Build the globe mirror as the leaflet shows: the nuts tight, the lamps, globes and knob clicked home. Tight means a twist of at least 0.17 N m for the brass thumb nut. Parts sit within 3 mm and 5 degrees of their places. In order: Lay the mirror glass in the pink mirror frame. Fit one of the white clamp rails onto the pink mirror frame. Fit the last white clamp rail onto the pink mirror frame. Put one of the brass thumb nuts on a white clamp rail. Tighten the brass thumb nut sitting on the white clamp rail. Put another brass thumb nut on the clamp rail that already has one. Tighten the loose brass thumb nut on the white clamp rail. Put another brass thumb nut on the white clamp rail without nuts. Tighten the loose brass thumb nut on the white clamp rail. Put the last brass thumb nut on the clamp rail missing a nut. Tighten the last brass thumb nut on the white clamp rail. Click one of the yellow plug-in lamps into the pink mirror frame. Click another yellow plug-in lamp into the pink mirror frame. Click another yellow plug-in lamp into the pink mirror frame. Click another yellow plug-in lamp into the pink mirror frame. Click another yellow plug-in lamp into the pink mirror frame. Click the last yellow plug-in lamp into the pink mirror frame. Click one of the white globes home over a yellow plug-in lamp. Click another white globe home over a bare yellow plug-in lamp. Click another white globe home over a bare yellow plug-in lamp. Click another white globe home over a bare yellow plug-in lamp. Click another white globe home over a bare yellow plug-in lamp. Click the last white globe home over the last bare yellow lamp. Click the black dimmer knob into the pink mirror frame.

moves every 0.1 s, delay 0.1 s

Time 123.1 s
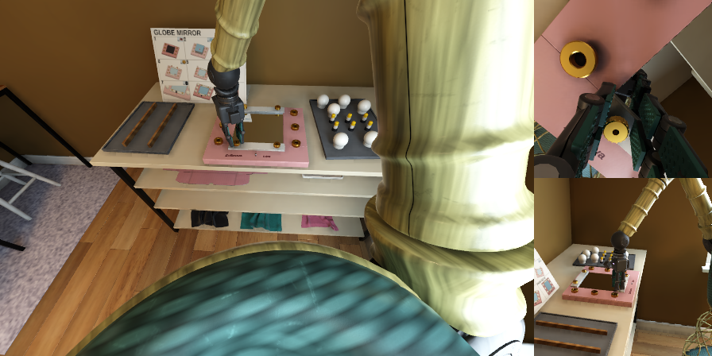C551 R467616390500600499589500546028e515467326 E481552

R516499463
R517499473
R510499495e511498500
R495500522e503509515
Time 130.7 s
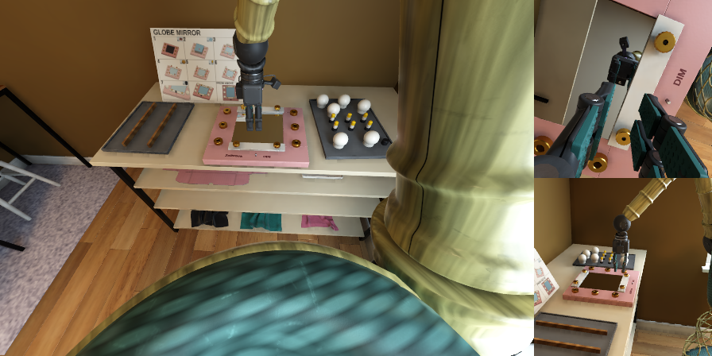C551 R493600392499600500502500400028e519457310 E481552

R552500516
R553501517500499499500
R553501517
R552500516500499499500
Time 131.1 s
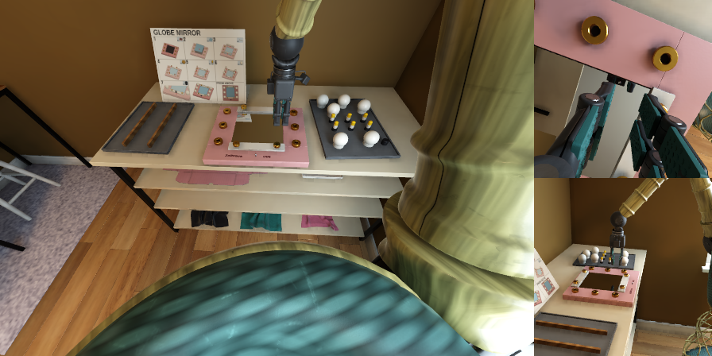C551 R512600398500600500504500400028e530457315 E481552

R552500516500498500500e534502511
R552499517e535503511
R553500517501499499500e532505510
R552500517e530506509
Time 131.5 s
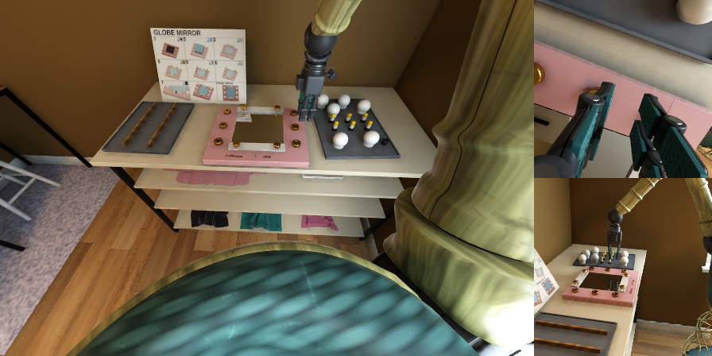C551 R535600406499600500506500400028e545458320 E481552

R551500517500499499500e530507510
R550504516e529509512
R545509514
R533514511501499499500
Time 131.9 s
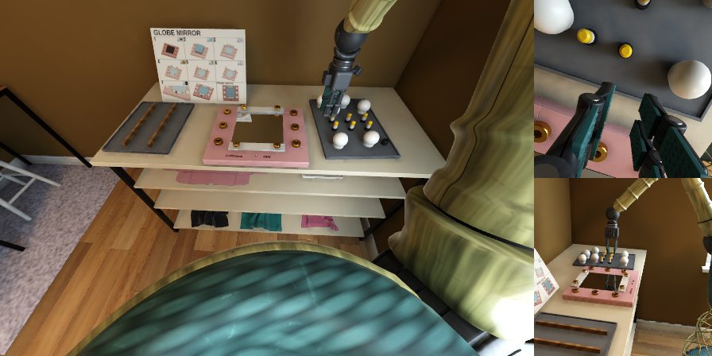C551 R558601413499600499507500400028e559462325 E481552

R520514507
R509509502
R502502500
hold
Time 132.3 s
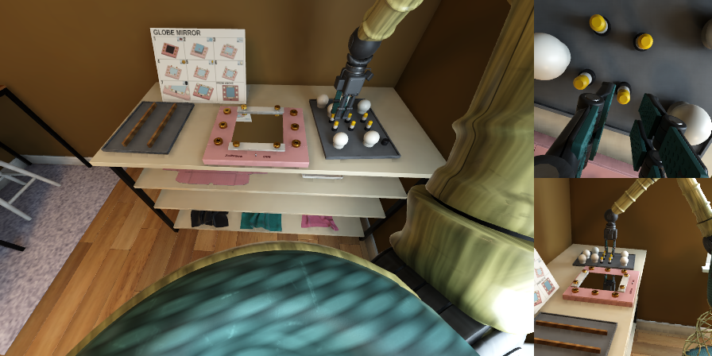C551 R568606416500600500508500400028e565465329 E481552

hold
hold
R500502500
R500513500
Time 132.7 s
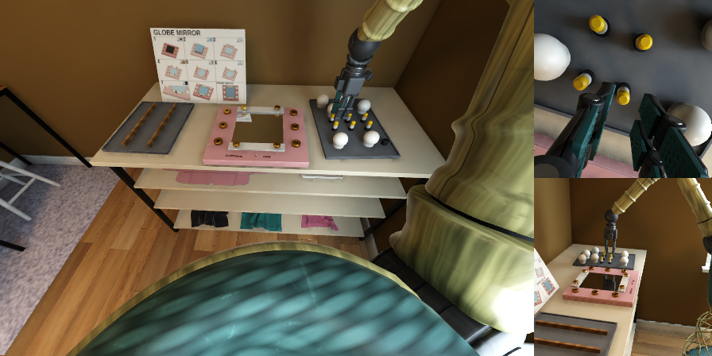C551 R568606416500600500508500400028e565465329 E481552

R501524501
R501530501
R501526500
R500516499e505508510
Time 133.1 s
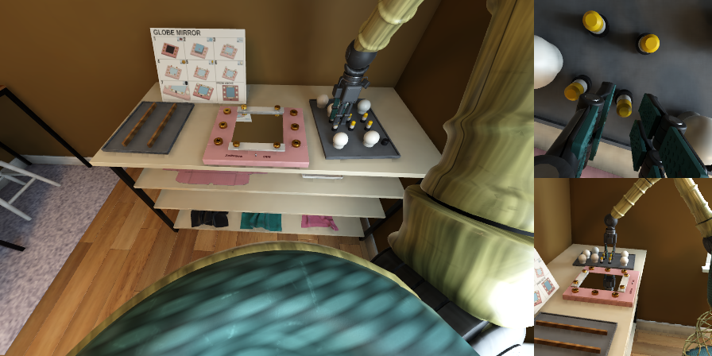C551 R569615417500600500508500400028e565469334 E481552

R500506500e505504504
R500502499
hold
hold
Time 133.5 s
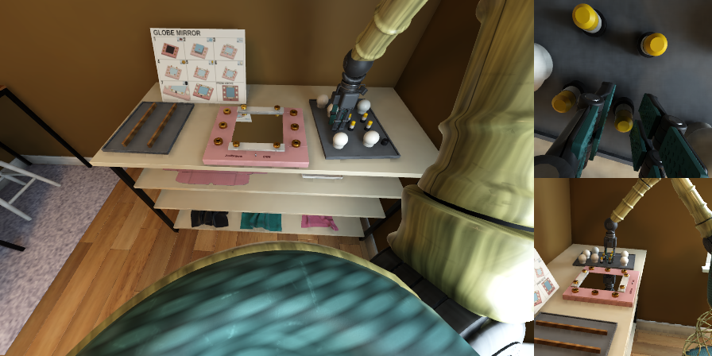C551 R569620417500600500508500400028e566471337 E481552

R500499500500500500472
hold
hold
hold
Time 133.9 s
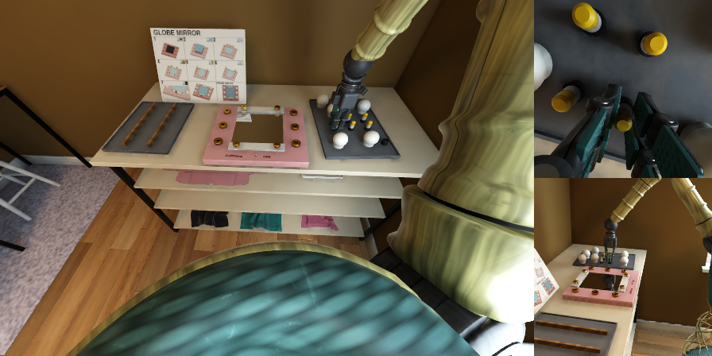C551 R569619417500600500508500400012e566471337 E481552

R500498500
R500487500
R499472500
R497458500
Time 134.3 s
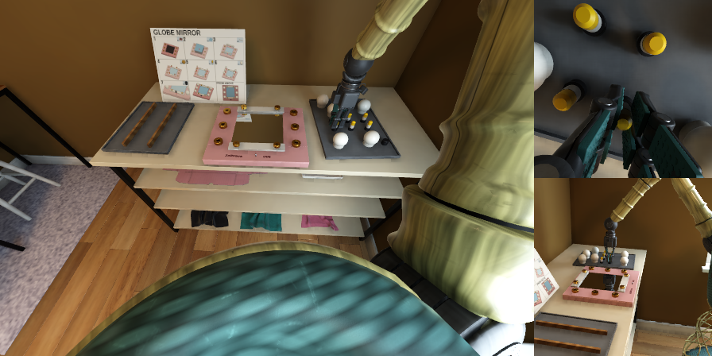C551 R569618416500600500508500400012e566470336 E481552

R491452501
R474464505e485488485
R457481510e476496498
R447495513e469502507
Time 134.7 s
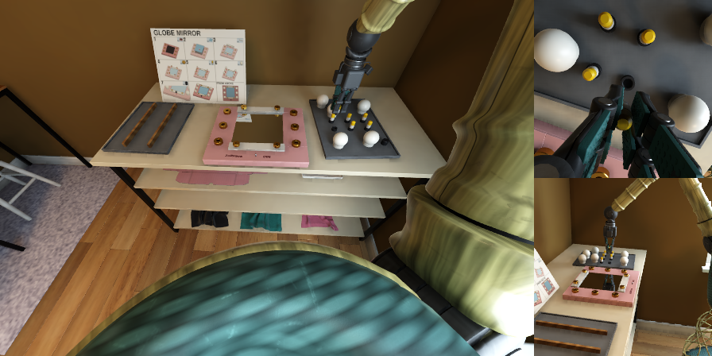C551 R561599418500600501508501400012e559463327 E481552

R445499513
R446499512
R446499511
R445500512
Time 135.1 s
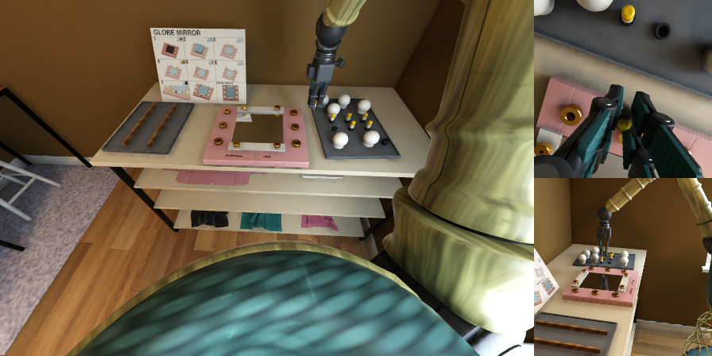C551 R541599423501600500508500400012e547465330 E481552

R445500512e471508509
R446499512
R446499512
R446500512
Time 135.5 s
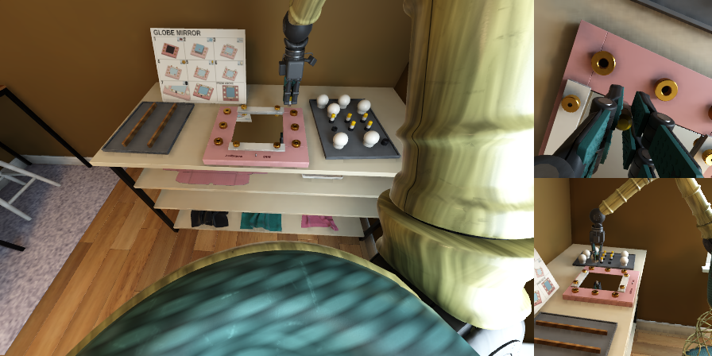C551 R514599429501600500508500400012e529469334 E481552

R446499513
R446499512
R446499512e473515508
R446500512
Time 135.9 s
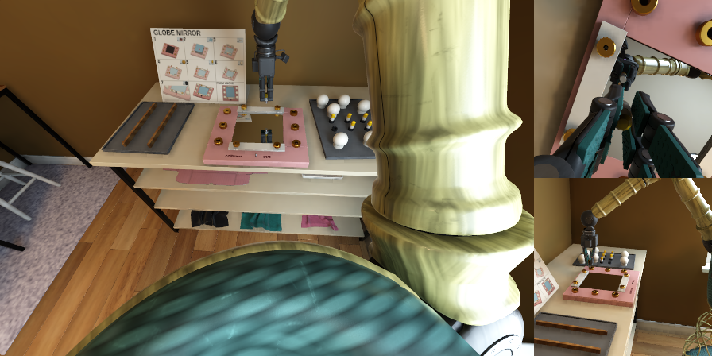C551 R493599434501600500508500400012e518474337 E481552

R447501512
R449508512
R455517510
R468524507
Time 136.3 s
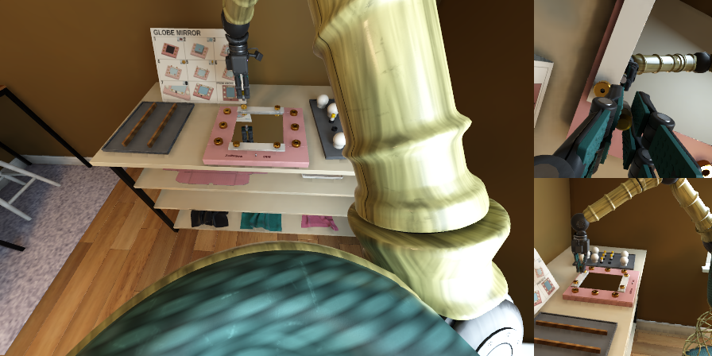C551 R470600439501600500508500400012e505482341 E481552

R482524504
R492514502
R498504501
hold
